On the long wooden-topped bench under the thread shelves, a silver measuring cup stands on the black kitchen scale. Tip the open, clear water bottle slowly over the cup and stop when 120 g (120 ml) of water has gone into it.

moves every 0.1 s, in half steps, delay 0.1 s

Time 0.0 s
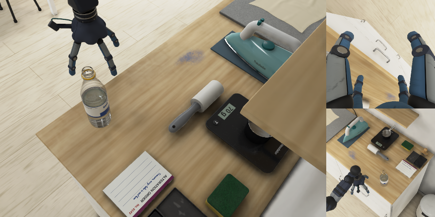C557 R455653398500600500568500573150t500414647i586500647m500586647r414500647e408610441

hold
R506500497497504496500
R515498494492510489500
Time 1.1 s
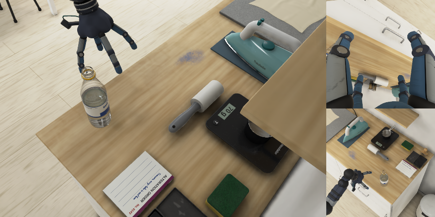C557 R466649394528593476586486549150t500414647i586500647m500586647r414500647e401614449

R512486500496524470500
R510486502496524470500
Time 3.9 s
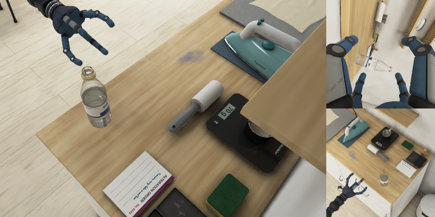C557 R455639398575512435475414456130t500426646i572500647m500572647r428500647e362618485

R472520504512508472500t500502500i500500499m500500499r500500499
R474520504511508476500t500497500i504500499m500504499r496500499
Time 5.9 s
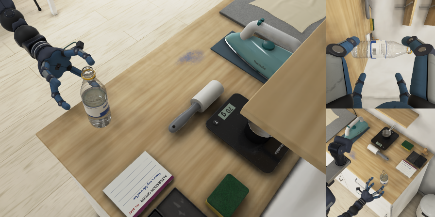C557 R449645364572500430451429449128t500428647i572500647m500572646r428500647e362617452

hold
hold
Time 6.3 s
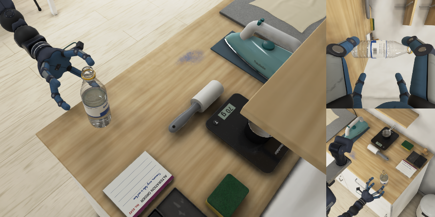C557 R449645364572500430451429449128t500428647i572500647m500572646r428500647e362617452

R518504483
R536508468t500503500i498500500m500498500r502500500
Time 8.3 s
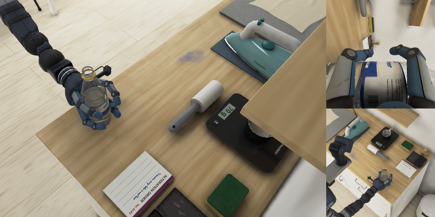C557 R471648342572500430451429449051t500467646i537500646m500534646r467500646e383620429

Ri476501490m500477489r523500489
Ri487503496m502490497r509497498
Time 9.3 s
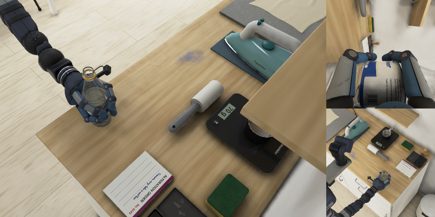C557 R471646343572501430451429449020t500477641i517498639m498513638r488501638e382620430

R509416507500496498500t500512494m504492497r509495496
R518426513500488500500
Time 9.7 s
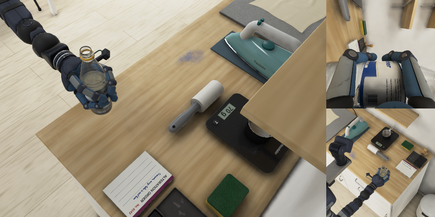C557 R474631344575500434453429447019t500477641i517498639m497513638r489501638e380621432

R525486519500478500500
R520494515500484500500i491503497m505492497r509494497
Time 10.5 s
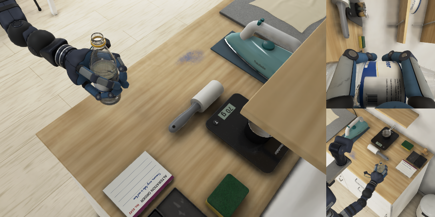C557 R481627350586500448463429440019t500477641i517498639m498513638r488500639e382620430

B505504500
B515512500
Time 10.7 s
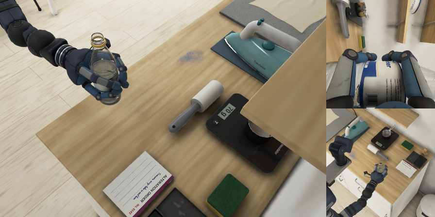C557 R481627350586500448463429440020t500477640i517498639m498513638r488500639e382620430

B527520500
Rt499512494i492503497m507493498r510494495 B537526501
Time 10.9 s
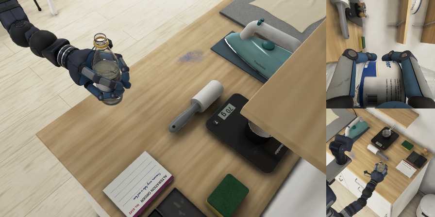C557 R482627349586500448464429440020t500477640i517498639m498513638r488500639e385620429

B544531501
B548534500
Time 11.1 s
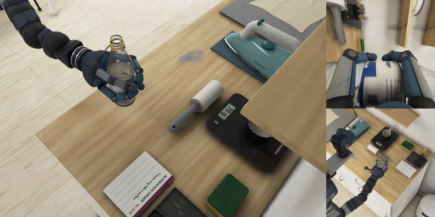C557 R493627348586500449464429440020t500477640i517498639m498513638r488500639e394620428

B550536500
Rt499512494m506491496r509493496 B549535501
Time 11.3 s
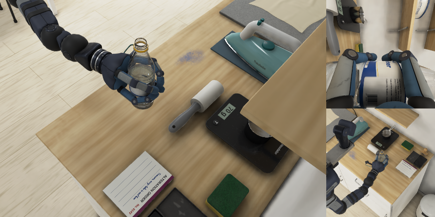C557 R506627346586500449464429439020t500477640i517498638m498514639r488500638e407620426

B545533501
B539528500
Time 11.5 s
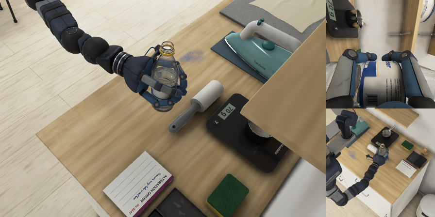C557 R516627345586500449464429440020t500477640i517498638m498514639r488500638e420620425

B531522500
B521515500
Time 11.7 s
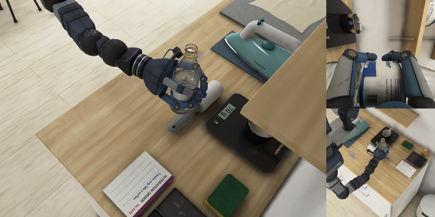C557 R531626344586500449463429439020t500477640i517498638m498513639r488499638e431620423

Rt499512494i493504498m507493497 B510507500
hold
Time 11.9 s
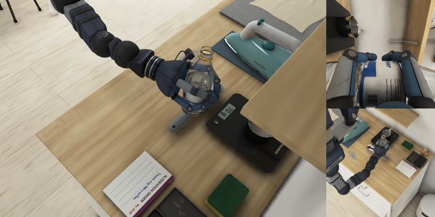C557 R537626343586500449463429440020t500477640i517498638m498513639r488499638e438620422

hold
hold
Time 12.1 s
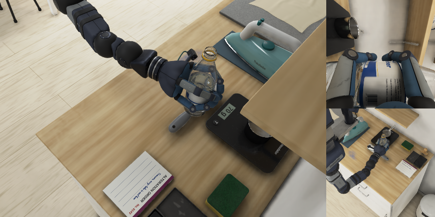C557 R538627342586500449464429439020t500477640i517498639m498513639r488499638e438620422

Rt499513493i492503497r509493496
hold
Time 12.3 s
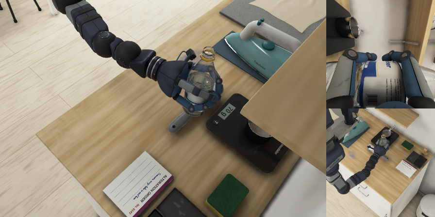C557 R537627343586500449464429439020t500477640i517498639m498513639r488499638e438620422

hold
R508502489497500505500
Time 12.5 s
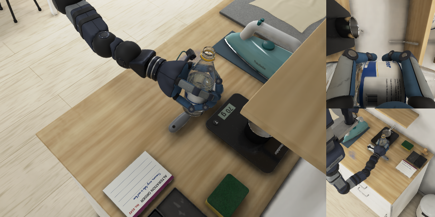C557 R537627343586500449464429439019t500478640i517498639m499513639r488499638e438620422

R519506475490498512500
R529508461484498517500
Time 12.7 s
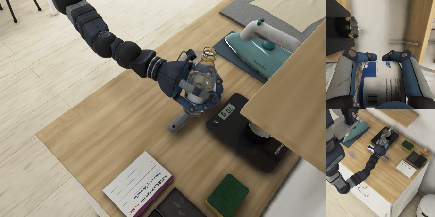C557 R538627342586500449464428440019t500478640i517498639m499513639r488499638e439620421

R536512454483498519500
R541514449481498521500
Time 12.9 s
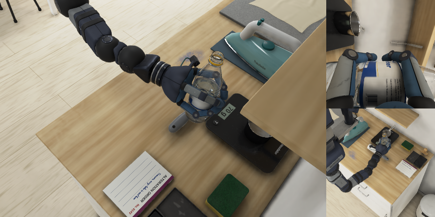C557 R540628339586501449468424443019t500478640i517498639m499513639r488499638e442620417

R540514445479498523500
R539514448480498525500
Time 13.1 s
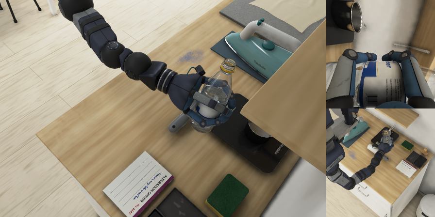C557 R545630332586504450475417450019t500478640i517498639m499513639r488499638e446619411

R537514450480498525500t499513493i493503498m507494498
R536514458480498525500t499513493
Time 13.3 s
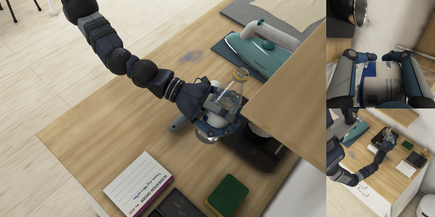C557 R549632326586508450483411457019t500478640i517498639m499513639r488499638e451617405

R533512465480498525500t499513493
R528512472480496525500t499513493m507493497
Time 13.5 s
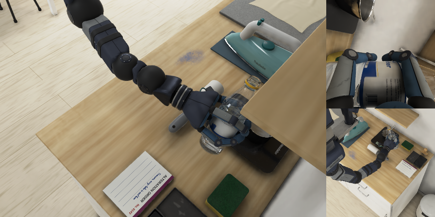C557 R553633321586511450492407465019t500478640i517498639m499513639r488499638e455614400

R524510474481496525500t499513493i492503497
R523510478482496527500t499513493r509492496
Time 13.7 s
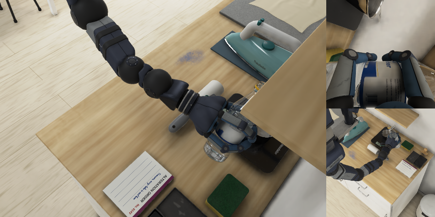C557 R557635318585515450501404473020t500478640i517498639m499513639r488499638e458612396

R523510480480496527500t499513493
R517512481480498525500t499513493
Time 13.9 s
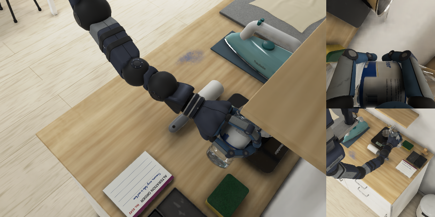C557 R558636316585518450508403478019t500478640i517498639m499513639r488499638e461610394

R510512482481498525500t499513494
R502514486482496527500t499513494
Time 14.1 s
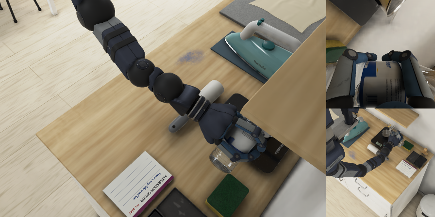C557 R561638314583523449519403488019t500478640i517498639m499513639r488498639e464608391

R494514487481498525500t499513494
R488516490481498525500t499513493i493503498
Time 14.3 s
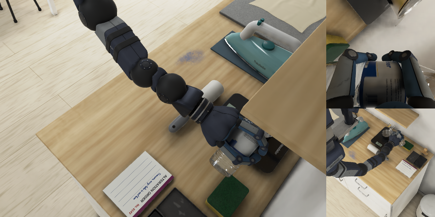C557 R561639313582526449526404493020t500478640i517498639m499513639r488498639e465607390

R489518492480498525500t499513493
R490516489480500525500t499513493
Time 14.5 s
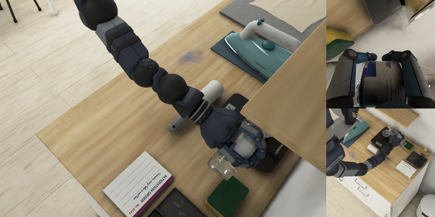C557 R560641311579531447537407502020t500478640i517498639m499513639r488498639e465607390

R493514491481500523500t499513494
R493512493483500521500t499513493i492503497
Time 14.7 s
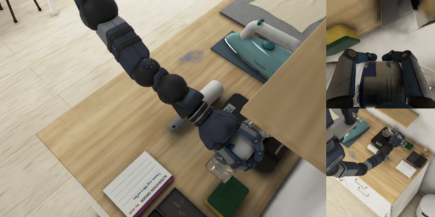C557 R559643310576533445546411510019t500478640i517498639m499513639r488498639e466607391

R495510495485500518500t499513493r509493496
R497508496488500514500t500514496i482502492m501482491r518502490
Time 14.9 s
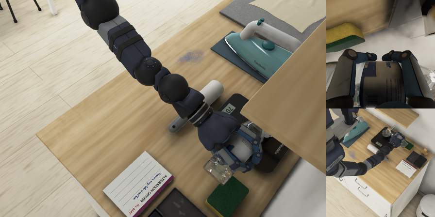C557 R558645309574535442552416516020t500478640i517498639m499513639r488498639e466607391

R497506496490500512500
R497504496493500509500
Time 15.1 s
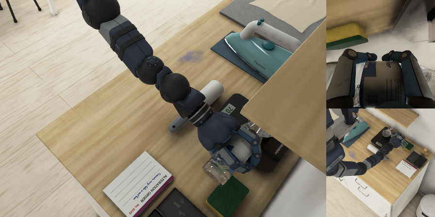C557 R557646309572536441557420520019t500477640i516498638m499512638r489499638e467607392

R500502498495502507500t500516494r517499492
hold
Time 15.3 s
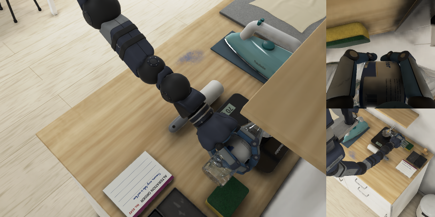C557 R557647308571537440559423522017t500478642i513497637m498511638r490501637e467607392

hold
Rt500516493i485503494m502483491r518499490
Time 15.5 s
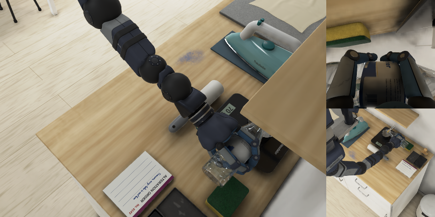C557 R557647308570537439560424523016t500479642i513497637m498511638r490501638e467607392

hold
hold
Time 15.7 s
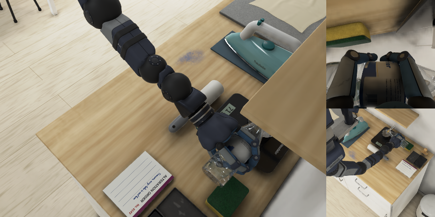C557 R557647308570537439560424523016t500479642i512497637m498511638r490501638e467607392

hold
hold
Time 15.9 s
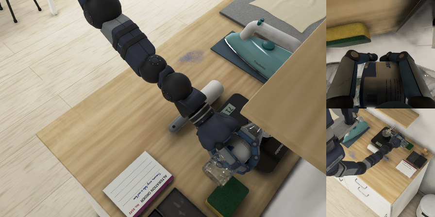C557 R557647308570537439560424523015t500480642i511497637m498511638r491501638e467607392

hold
hold
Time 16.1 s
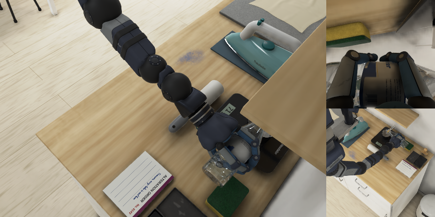C557 R557647308570537439560424523015t500480642i511497637m498511638r491501638e467607392

hold
hold
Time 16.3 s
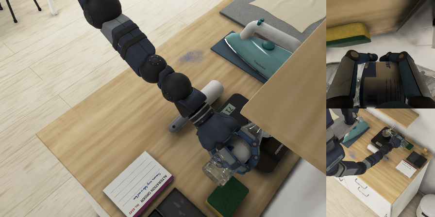C557 R557647308570537439560424523015t500480642i511497637m498511638r491501638e467607392

hold
hold
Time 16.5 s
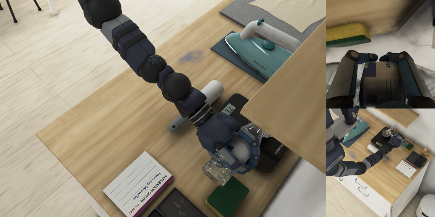C557 R557647308570537439560424523015t500480642i511497637m498511638r491501638e467607392

hold
hold
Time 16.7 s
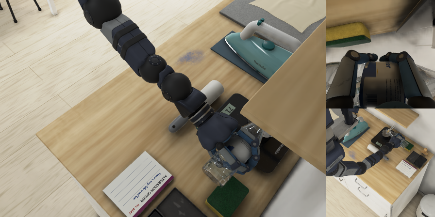C557 R557647308570537439560424523015t500480642i511497637m498511638r491501638e467607392

hold
hold
